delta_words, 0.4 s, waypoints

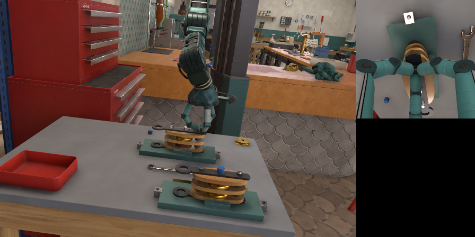R 102 337 873, 0 100 0, -70 0 -71, 8, tips 0 -12 136, 10 6 136, -11 6 136. Base. Camera 1277, 3 33 94, 100 -10 0

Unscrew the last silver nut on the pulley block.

R left 1 cw 25 open 7t500495500i503502500m496502500 B500500500
